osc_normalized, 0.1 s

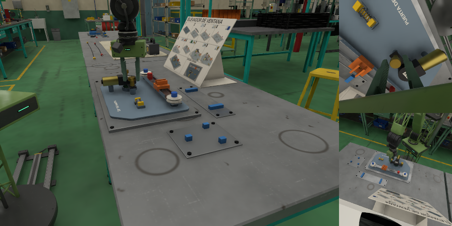R 648 182 69, 0 0 -100, -98 -19 0, 36. Base. Camera 950 -549 301, -20 89 -42, 98 22 -1

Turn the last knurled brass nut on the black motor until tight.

[0.000, 0.000, 0.000, 0.000, 0.000, 0.248, 0.32, 0.000, 0.000, 0.000]
